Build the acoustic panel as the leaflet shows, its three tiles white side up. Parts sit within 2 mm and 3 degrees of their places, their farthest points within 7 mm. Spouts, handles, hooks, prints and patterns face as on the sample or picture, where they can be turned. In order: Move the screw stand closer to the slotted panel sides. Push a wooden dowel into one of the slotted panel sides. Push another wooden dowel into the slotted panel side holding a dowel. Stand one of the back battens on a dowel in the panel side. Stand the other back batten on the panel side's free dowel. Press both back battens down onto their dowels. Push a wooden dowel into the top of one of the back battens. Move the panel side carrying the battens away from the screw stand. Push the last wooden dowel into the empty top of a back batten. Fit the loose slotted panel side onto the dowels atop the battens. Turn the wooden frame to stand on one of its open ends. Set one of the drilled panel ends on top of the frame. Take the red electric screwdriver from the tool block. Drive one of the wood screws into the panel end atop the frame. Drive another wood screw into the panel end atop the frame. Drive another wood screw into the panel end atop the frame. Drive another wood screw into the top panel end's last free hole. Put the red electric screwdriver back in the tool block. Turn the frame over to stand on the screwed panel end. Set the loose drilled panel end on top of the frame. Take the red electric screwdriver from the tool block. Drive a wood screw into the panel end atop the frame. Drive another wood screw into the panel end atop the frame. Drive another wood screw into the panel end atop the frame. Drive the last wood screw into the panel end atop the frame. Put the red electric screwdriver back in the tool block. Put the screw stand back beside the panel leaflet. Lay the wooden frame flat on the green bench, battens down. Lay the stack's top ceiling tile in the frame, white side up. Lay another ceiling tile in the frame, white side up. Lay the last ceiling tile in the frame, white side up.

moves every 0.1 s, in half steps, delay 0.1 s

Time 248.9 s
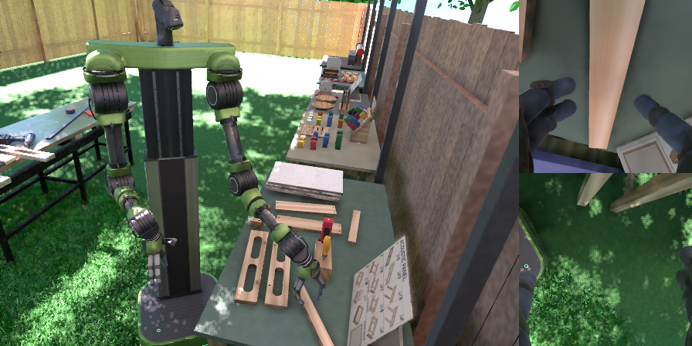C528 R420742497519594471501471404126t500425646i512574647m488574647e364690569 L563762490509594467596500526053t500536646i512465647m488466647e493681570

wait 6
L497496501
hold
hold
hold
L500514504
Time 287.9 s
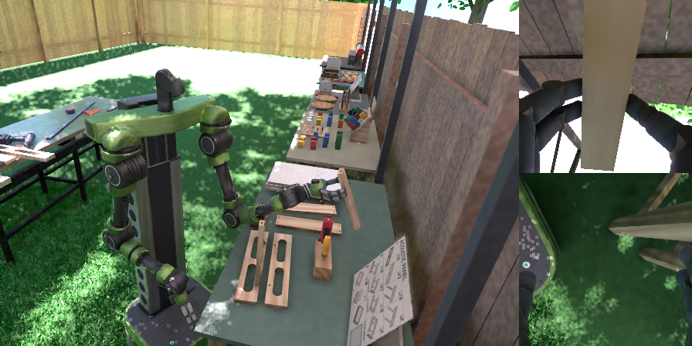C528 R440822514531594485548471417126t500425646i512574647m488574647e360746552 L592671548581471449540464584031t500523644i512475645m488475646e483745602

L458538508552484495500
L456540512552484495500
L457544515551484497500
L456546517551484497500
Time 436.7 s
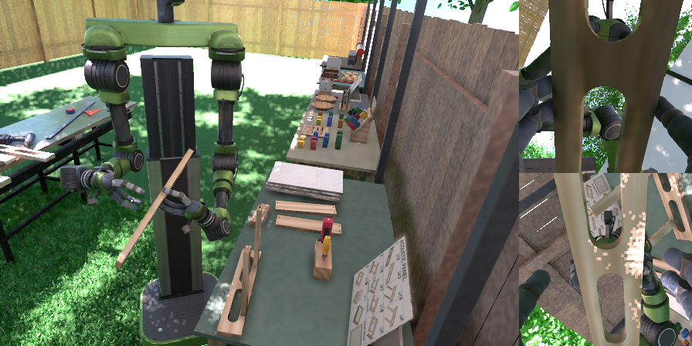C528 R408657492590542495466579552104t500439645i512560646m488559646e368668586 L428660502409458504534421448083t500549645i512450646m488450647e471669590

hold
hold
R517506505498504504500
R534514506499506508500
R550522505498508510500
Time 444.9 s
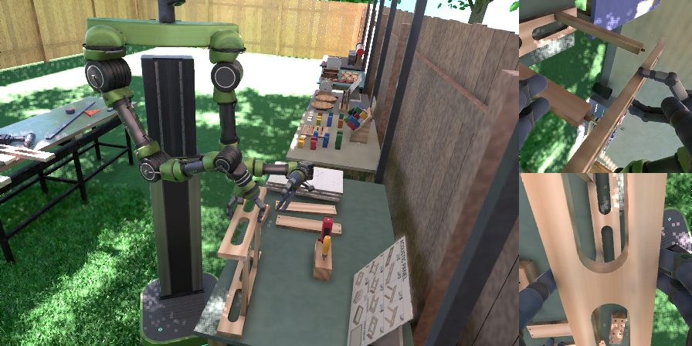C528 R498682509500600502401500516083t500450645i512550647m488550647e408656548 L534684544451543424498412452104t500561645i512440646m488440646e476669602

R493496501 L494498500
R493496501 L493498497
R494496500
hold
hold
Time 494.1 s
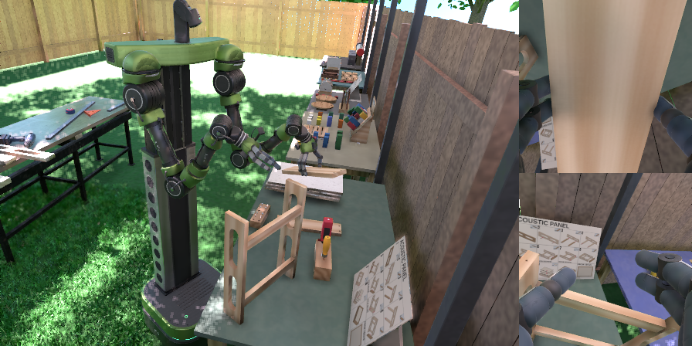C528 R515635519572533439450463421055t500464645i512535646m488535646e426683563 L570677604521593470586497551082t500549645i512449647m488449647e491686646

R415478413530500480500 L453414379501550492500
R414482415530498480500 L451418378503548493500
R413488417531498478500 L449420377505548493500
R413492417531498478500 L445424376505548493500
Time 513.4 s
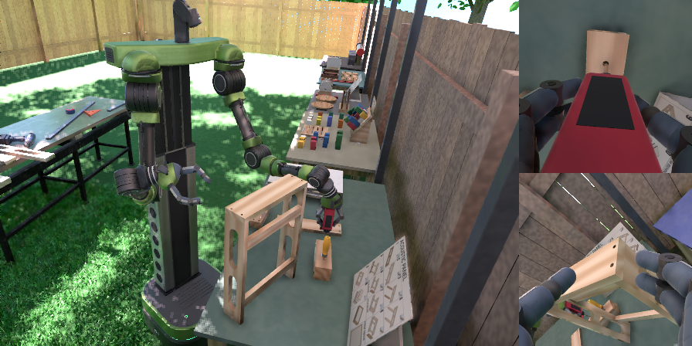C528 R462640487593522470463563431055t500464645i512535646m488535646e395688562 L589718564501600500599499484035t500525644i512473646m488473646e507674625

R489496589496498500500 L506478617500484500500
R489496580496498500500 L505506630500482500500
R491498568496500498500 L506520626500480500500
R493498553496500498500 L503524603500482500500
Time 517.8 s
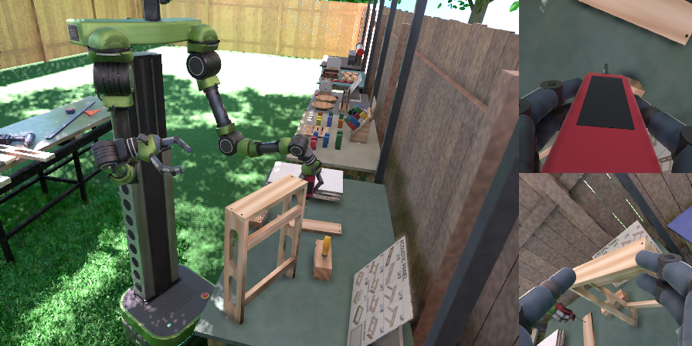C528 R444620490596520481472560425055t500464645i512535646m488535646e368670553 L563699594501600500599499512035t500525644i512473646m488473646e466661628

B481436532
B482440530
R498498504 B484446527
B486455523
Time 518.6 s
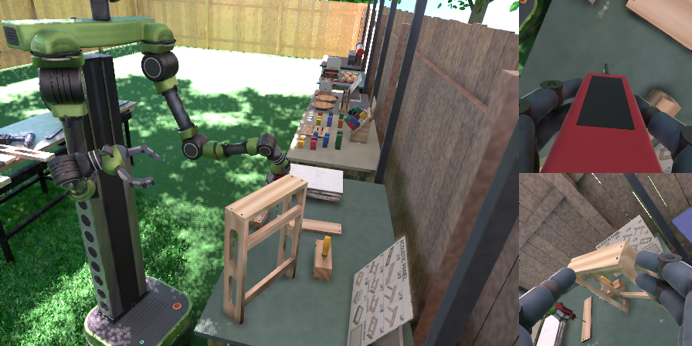C528 R429620473598520494483560422055t500464645i512535646m488535646e346670528 L532699591501600501597499525035t500525644i512473646m488473646e435661614

hold
hold
hold
hold
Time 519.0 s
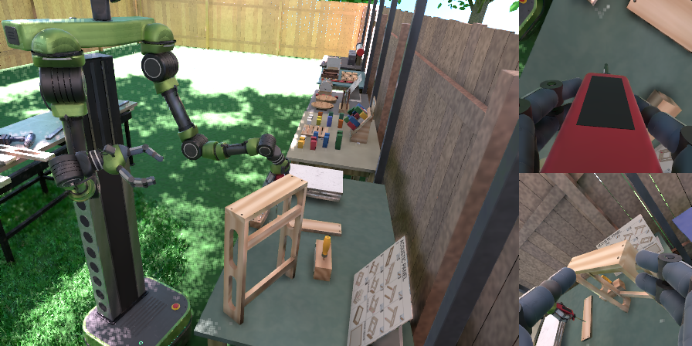C528 R430620474598520495483560422055t500464645i512535646m488535646e346670528 L533700593500600500597500526035t500525644i512473646m488473646e435661614

hold
hold
hold
hold
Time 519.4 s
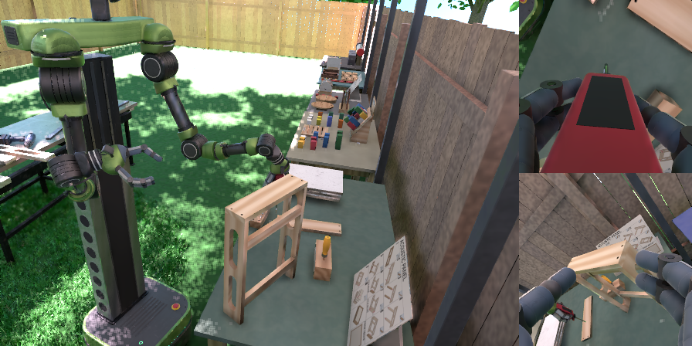C528 R429620473598520494483560422055t500464645i512535646m488535646e346670528 L532699592501600500597499526035t500525644i512473646m488473646e435661614

L498498506
L490502520500496500500
L480506537499494502500
L469514565499492502500
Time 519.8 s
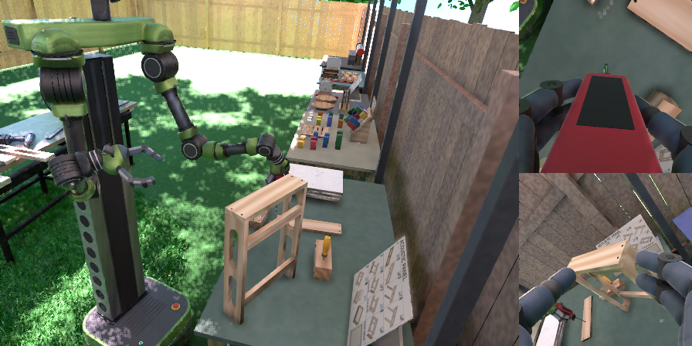C528 R430620474598520494483560422055t500464645i512535646m488535646e346670528 L532700593500600500596500526035t500525644i512473646m488473646e434662615

L459522589499490502500
L451532608499490502500
L447542619499490502500
L446552621499490502500
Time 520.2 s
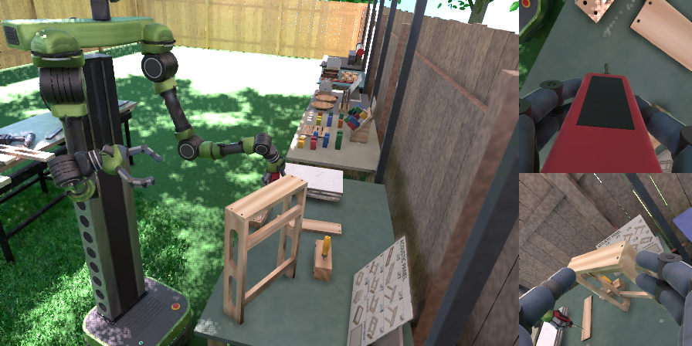C528 R429620474598520495483560422055t500464645i512535646m488535646e346670528 L527704606499600500595501531035t500525644i512473646m488473646e426665621

L446562614499490502500
L456574596
L462582575502492501500
L476576548
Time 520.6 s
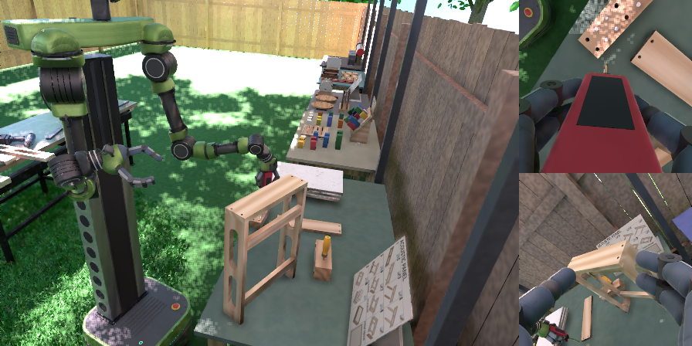C528 R429620474598520494483560422055t500464645i512535646m488535646e346670528 L520714623498600499594502535035t500525644i512473646m488473646e418668625

L485564526
L494540510
L497520503500500500500
hold
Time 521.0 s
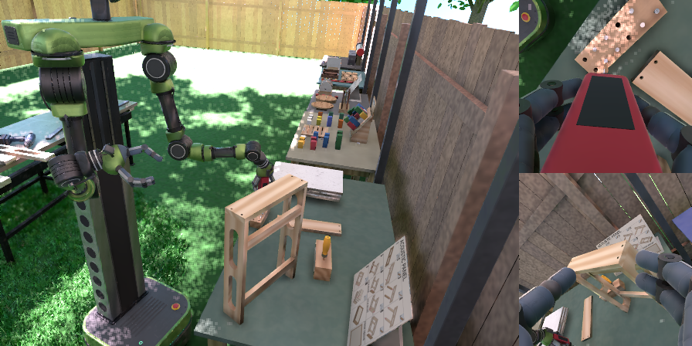C528 R429620474598520494483560422055t500464645i512535646m488535646e346670528 L517724627498600500593502537035t500525644i512473646m488473646e416668626

hold
Lt500461480i500537483
hold
L497498501
L496506498
L496516498
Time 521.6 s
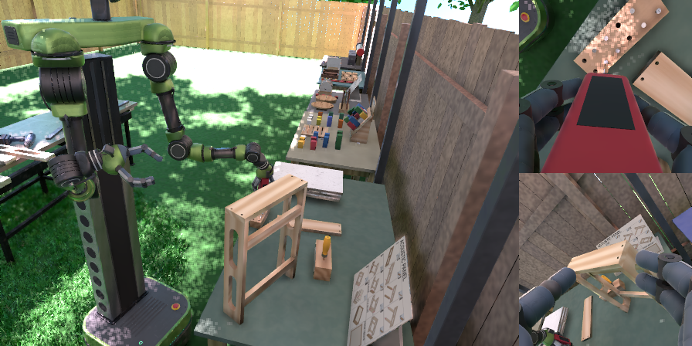C528 R429620474598520494483560422055t500464645i512535646m488535646e346670528 L517724627498600500593502537035t500525644i512474646m488474646e416668626

L496522498
L496522498
L498518499
L498514499
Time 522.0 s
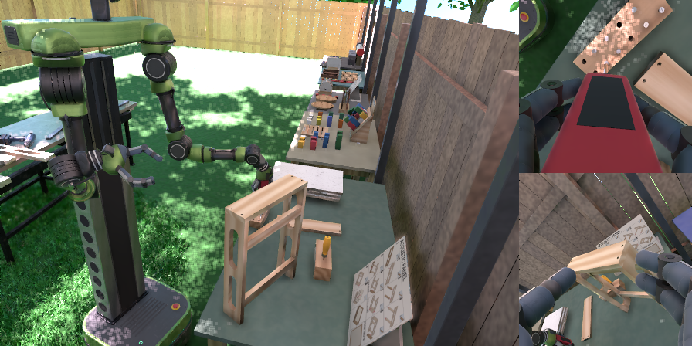C528 R429620474598520494483560422055t500464645i512535646m488535646e346670528 L517728627498600500593502537035t500525644i512474646m488474646e416668625

L497510501
L496510500
hold
hold
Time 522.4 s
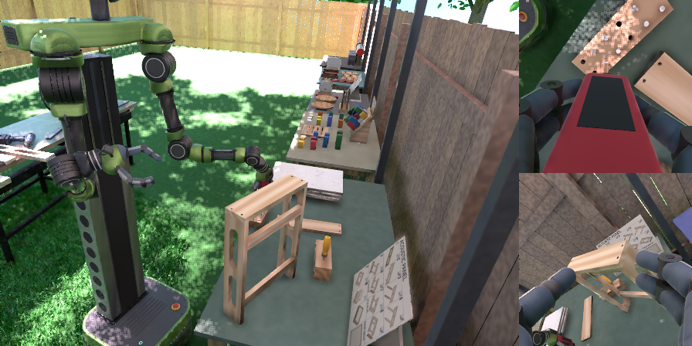C528 R429620473598520494483560422055t500464645i512535646m488535646e346670528 L517728627498600500593502537035t500526644i512474646m488474646e416668625

L497502503
L495500502
hold
hold
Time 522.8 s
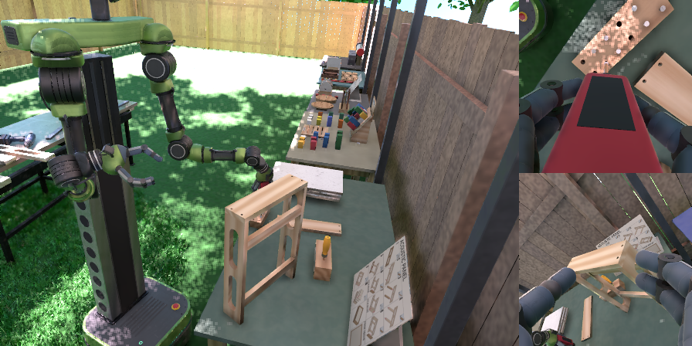C528 R429620474598520494483560422055t500464645i512535646m488535646e346670528 L517728627498600500593502537035t500526644i512474646m488474646e416668625

L497500501
hold
hold
hold
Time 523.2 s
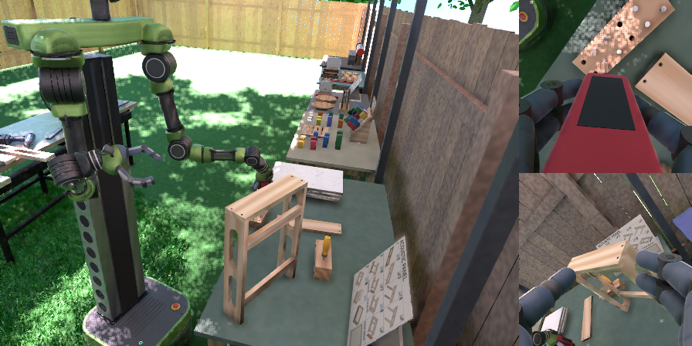C528 R429620474598520494483560422055t500464645i512535646m488535646e346670528 L517728627498600500593502537035t500526644i512474646m488474646e416668625

hold
hold
hold
hold
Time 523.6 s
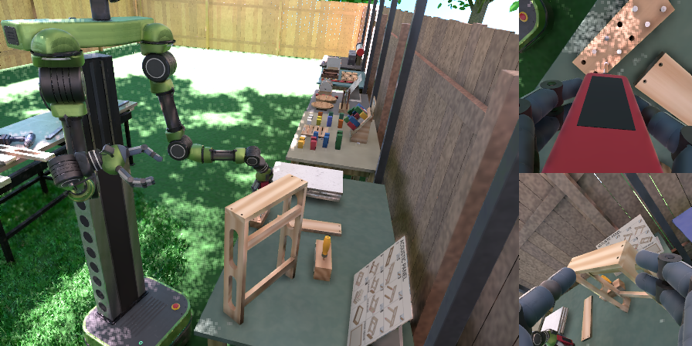C528 R429620474598520494483560422055t500464645i512535646m488535646e346670528 L517728627498600500593502537035t500526644i512474646m488474646e416668625

hold
hold
hold
hold
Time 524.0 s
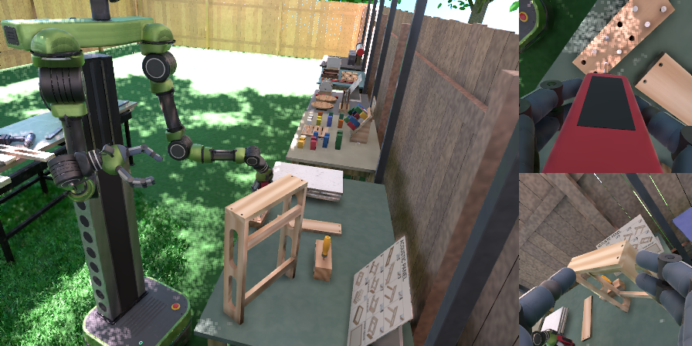C528 R429620474598520494483560422055t500464645i512535646m488535646e346670528 L517728627498600500593502537035t500526644i512474646m488474646e416668625

hold
hold
hold
hold
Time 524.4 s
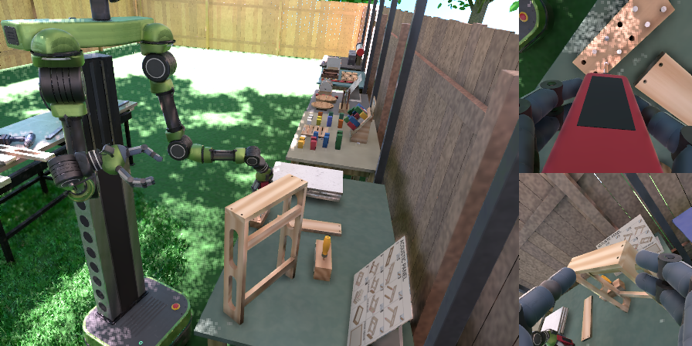C528 R429620474598520494483560422055t500464645i512535646m488535646e346670528 L517728627498600500593502537035t500526644i512474646m488474646e416668625

hold
L497496501
L497480501
L497458501
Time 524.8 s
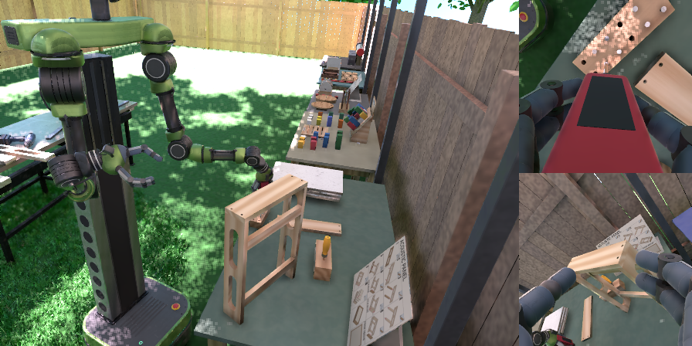C528 R429620474598520494483560422055t500464645i512535646m488535646e346670528 L517728627498600500593502537035t500526644i512474646m488474646e415668625

L500436500
L498424499
L493414491502502496500
L485408479504504491500
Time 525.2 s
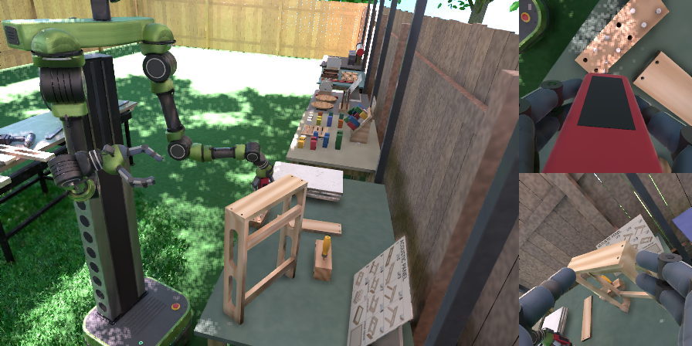C528 R429620474598520494483560422055t500464645i512535646m488535646e346670528 L517720627498600500593502537035t500526644i512474646m488474646e415668625

L474396457509506484500
L466386436511508479500
L457380420514510476500
L455378410514512476500
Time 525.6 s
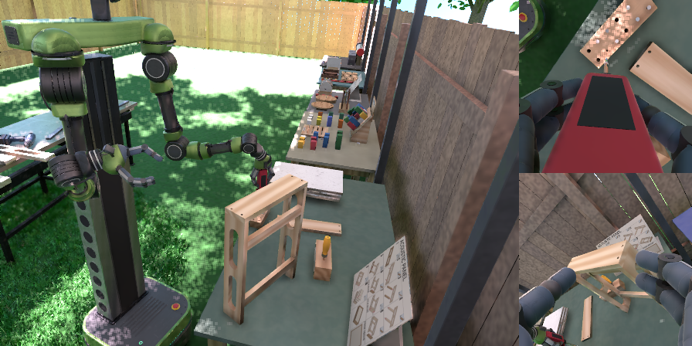C528 R429620474598520494483560422055t500464645i512535646m488535646e346670528 L514705620506600504594493534035t500526644i512474646m488474646e409669625

L453380405514514476500
L454382401512514477500
L455386399511514479500
L458386398511514479500
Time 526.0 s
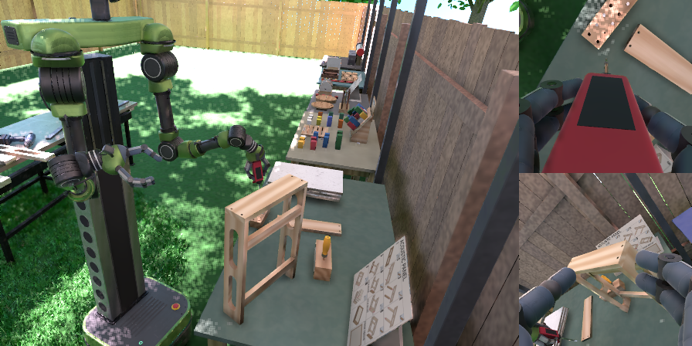C528 R429620474598520494483560422055t500464645i512535646m488535646e346670528 L508687606520597511594478526035t500526644i512474646m488474646e405669624

L459388394510514480500
L460388393509512482500
L461390391508512486500
L461392389507512488500
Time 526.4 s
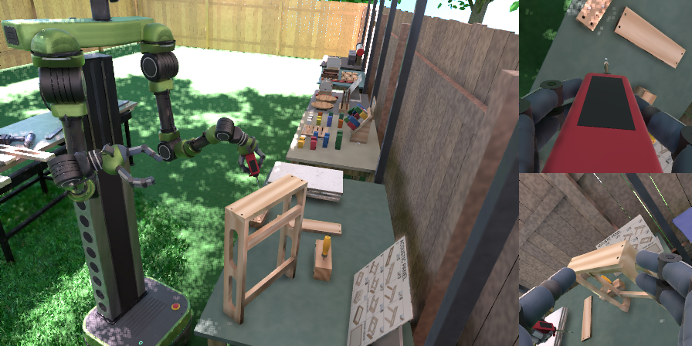C528 R429620474598520494483560422055t500464645i512535646m488535646e346670528 L502671590531594515593467518035t500526644i512474646m488474646e409669619

L462394387506514490500
L462394387506514492500t500462481m500536483
L465396386505514493500
L466398384504512495500
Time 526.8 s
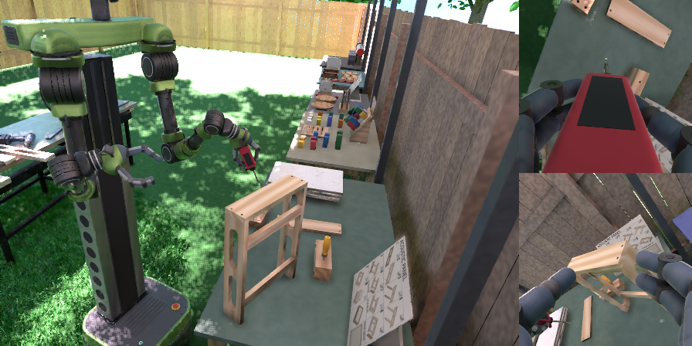C528 R429620473598520494483560422055t500464645i512535646m488535646e346670528 L497655573537592516592461510035t500526644i512474646m488474646e416666608

L468400383503512497500
L469400381503512499500
L472400380504512502500
L472402378501512503500
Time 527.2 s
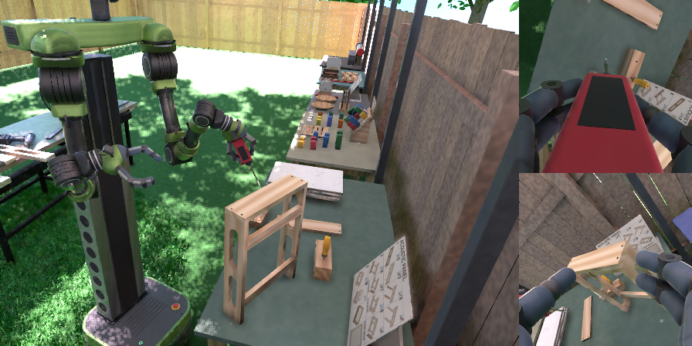C528 R429620473598520494483560422055t500464645i512535646m488535646e346670528 L493640555540590515591459504035t500526644i512474646m488474646e422660591

L475402377500512506500
L477406378499512508500
L478406376497512512500
L481410373497512514500
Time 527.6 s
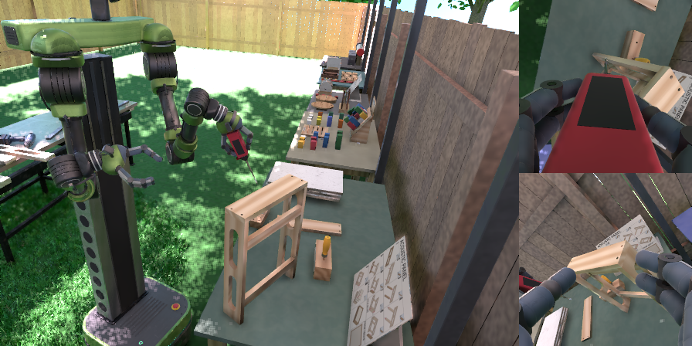C528 R429620473598520494483560422055t500464645i512535646m488535646e346670528 L489625534537592514593463497035t500526644i512474646m488474646e427648573

L484412372496512516500
L484414370494512519500
L487418369495510524500
L490422366493510527500
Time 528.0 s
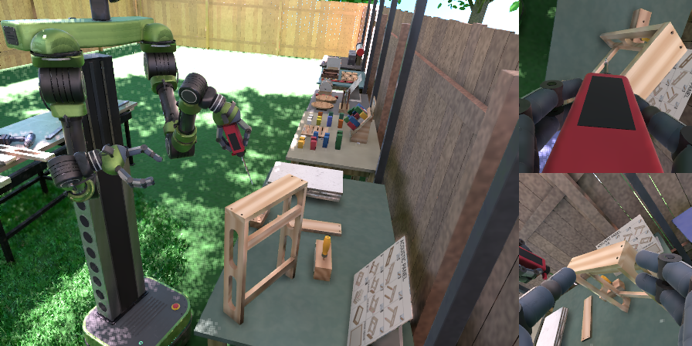C528 R429620473598520494483560422055t500464645i512535646m488535646e346670528 L487614516531595511595470493035t500526644i512474646m488474646e430632558

L495428364492510531500
L498438363488510534500
L501454366487510538500
L503476378488508539500
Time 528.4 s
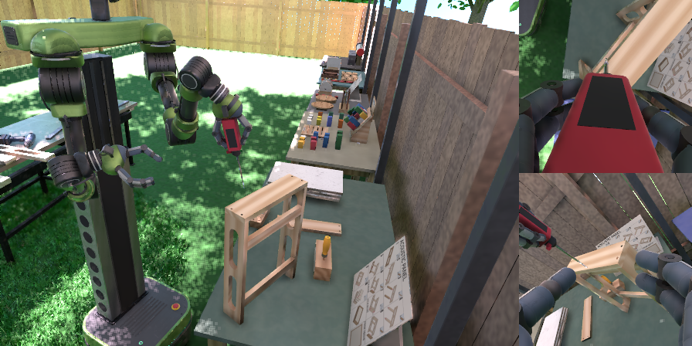C528 R429620473598520494483560422055t500464645i512535646m488535646e346670528 L486603492513599505599488488035t500526644i512474646m488474646e435610547

L504502411490506530500
L502524447492504520500
L503526477
L500518494496500505500
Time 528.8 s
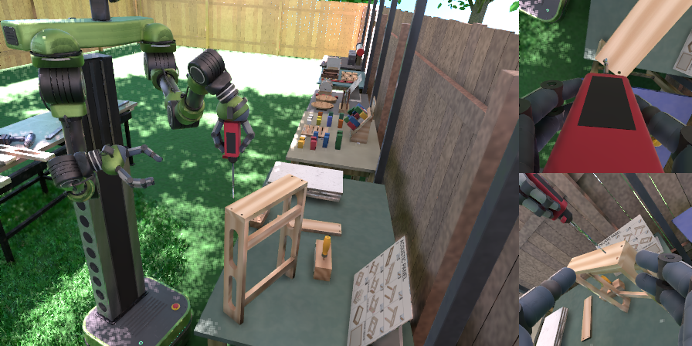C528 R429620473598520494483560422055t500464645i512535646m488535646e346670528 L486604480500600502599500486035t500526644i512474646m488474646e438600545

hold
hold
hold
hold
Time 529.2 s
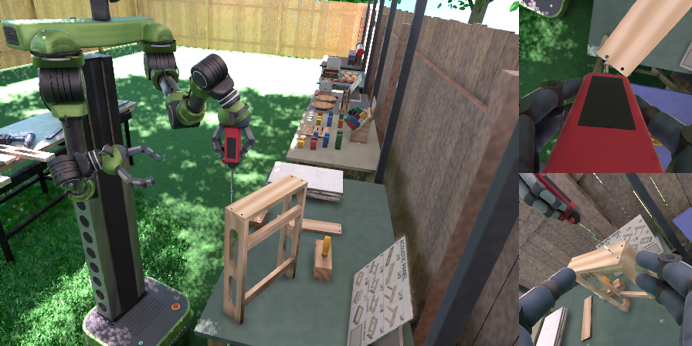C528 R429620473598520495483560422055t500464645i512535646m488535646e346670528 L487606479499600501599501486035t500526644i512474646m488474646e438600545

hold
hold
L499496508
hold
L499496508
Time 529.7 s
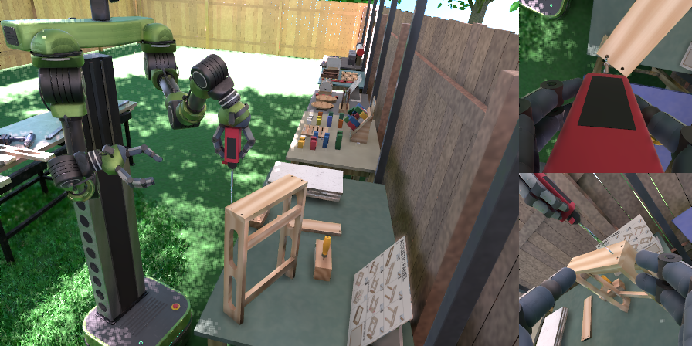C528 R429620473598520494483560422055t500464645i512535646m488535646e346670528 L487606479499600501599501486035t500526644i512474646m488474646e438600545

hold
hold
hold
L498504504
L498510504
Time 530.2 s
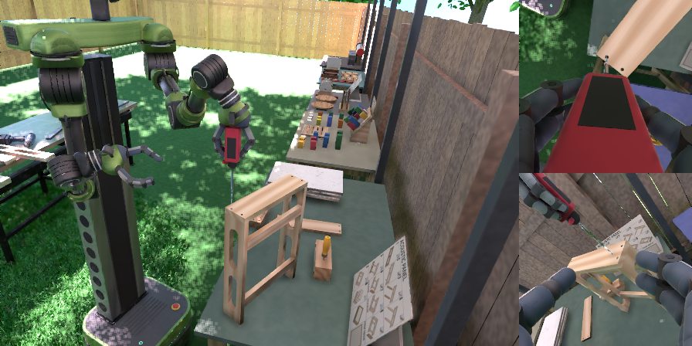C528 R429620473598520494483560422055t500464645i512535646m488535646e346670528 L487606480499600501599501486035t500526644i512474646m488474646e438600545

L498516504
L498518504
hold
hold
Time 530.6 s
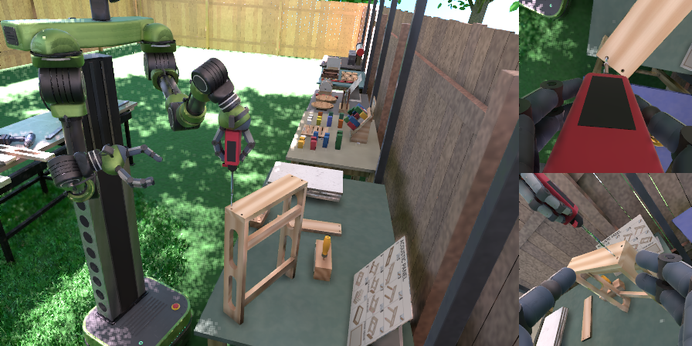C528 R429620473598520494483560422055t500464645i512535646m488535646e346670528 L487609480499600501599501486035t500526644i512474646m488474646e438602546

hold
hold
L498506504
L498514506
L498522506
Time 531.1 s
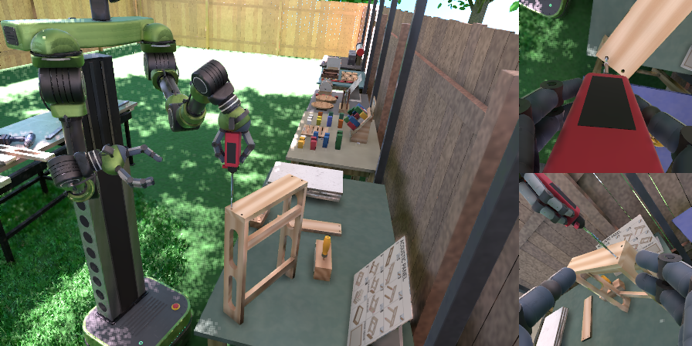C528 R429620473598520494483560422055t500464645i512535646m488535646e346670528 L487610479499600501599501486035t500526644i512474646m488474646e438603546

L498526506
L498526504
L498524504
hold
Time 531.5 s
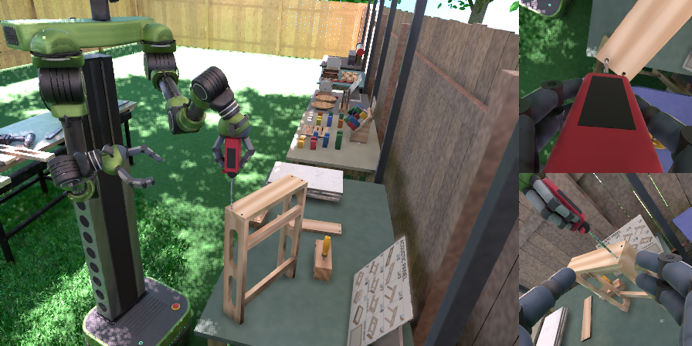C528 R429620473598520494483560422055t500464645i512535646m488535646e346670528 L487615479499600501599501486035t500526644i512474646m488474646e438606547

L498508506
hold
hold
hold
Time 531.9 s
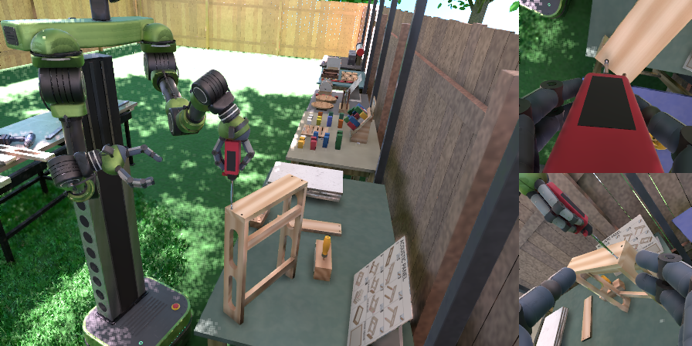C528 R429620473598520494483560422055t500464645i512535646m488535646e346670528 L487616480499600501599501486035t500526644i512474646m488474646e437607547

L498502504
L498508504
L498514504
L498520504
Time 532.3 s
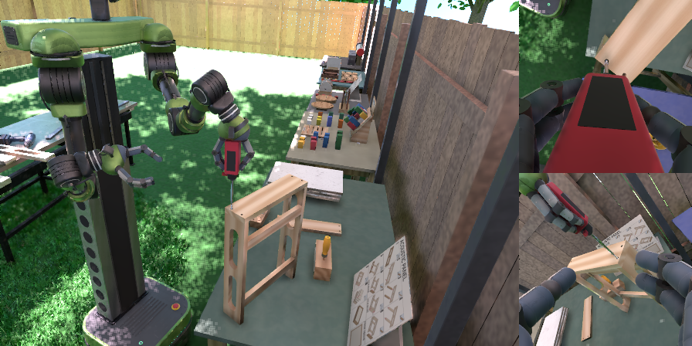C528 R429620473598520494483560422055t500464645i512535646m488535646e346670528 L487616480499600500599501486035t500526644i512474646m488474646e437607547

L498522504
L498526504
L499526502
L499528502t500459477i500534486m500534486
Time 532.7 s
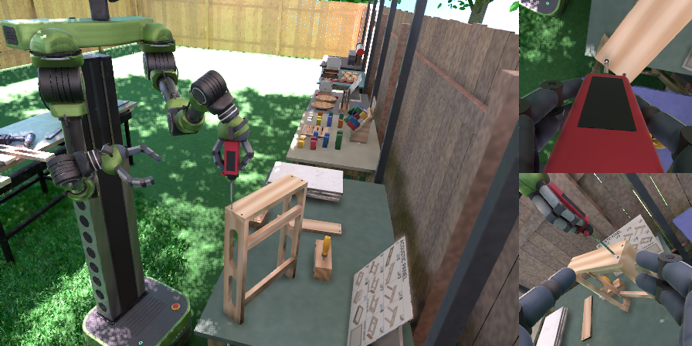C528 R429620474598520494483560422055t500464645i512535646m488535646e346670528 L486617480500600500599500486035t500526644i512474646m488474645e437608547

hold
L499530502
hold
L500530504
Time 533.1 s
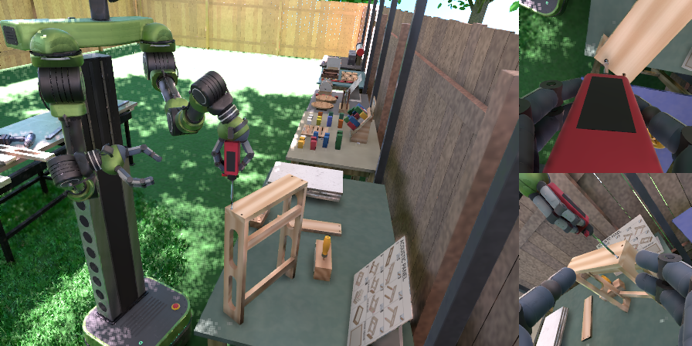C528 R429620474598520494483560422055t500464645i512535646m488535646e346670528 L486617480500600500599500486035t500526644i512474646m488474646e437608547

L500532504
hold
L499532502501502503500
hold
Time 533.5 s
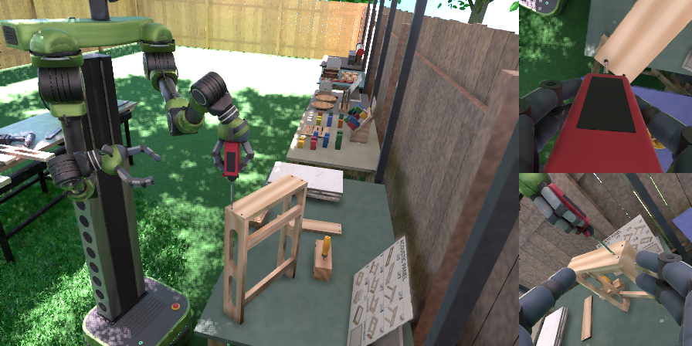C528 R429620474598520494483560422055t500464645i512535646m488535646e346670528 L487617480500600500599500486035t500526643i512474646m488474646e437608547

hold
L498532504
hold
L498532504
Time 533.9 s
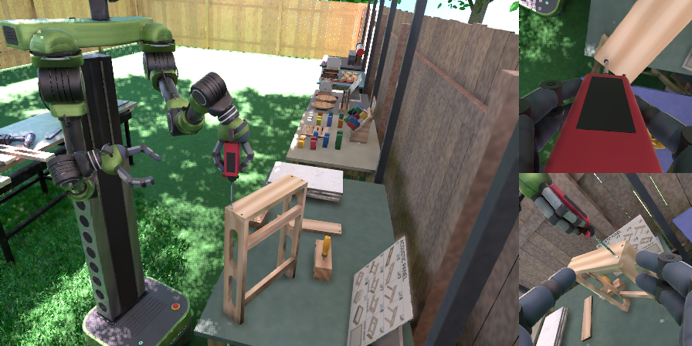C528 R429620474598520494483560422055t500464645i512535646m488535646e346670528 L486618480500600500599500486035t500526643i512474646m488474646e437608547

L499532502
L499532502
L499532502
hold
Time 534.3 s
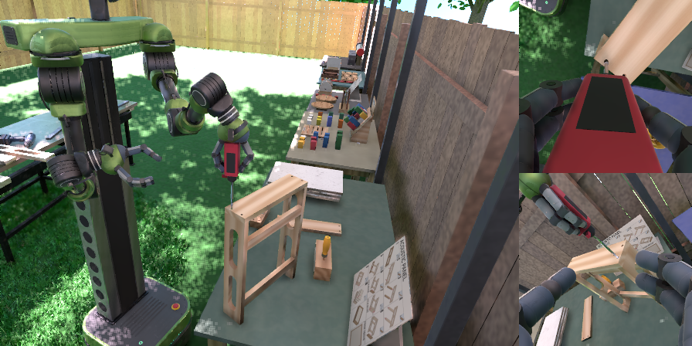C528 R429620474598520494483560422055t500464645i512535646m488535646e346670528 L486618480500600500599500486035t500526643i512474646m488474646e437609547

L499532502
L499532502
L499532502
L498534504
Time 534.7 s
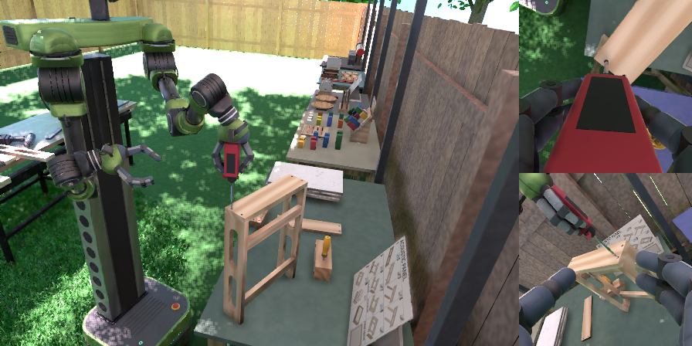C528 R429620474598520494483560422055t500464645i512535646m488535646e346670528 L487619480500600500599500486035t500526643i512474646m488474646e437609547

hold
hold
L499534502
hold
